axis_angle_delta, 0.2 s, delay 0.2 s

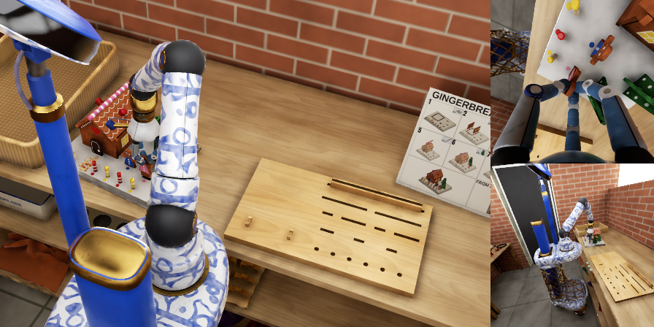R 396 267 906, -8 2 -100, 99 -11 -9, 5, tips 0 -13 147, 7 6 144, -6 6 144. Base. Camera -697 -444 2216, 65 24 -72, 38 -92 3

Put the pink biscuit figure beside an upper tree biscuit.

position: 0.0 -0.1 -1.1; rotation: 0.36 -0.59 -0.72 0.1; gripper: 0.0; thumb: 0.0 1.1 -0.5; index: -0.7 -0.6 -0.5; middle: 0.8 -0.7 -0.6
base: 0.0 0.0 0.0
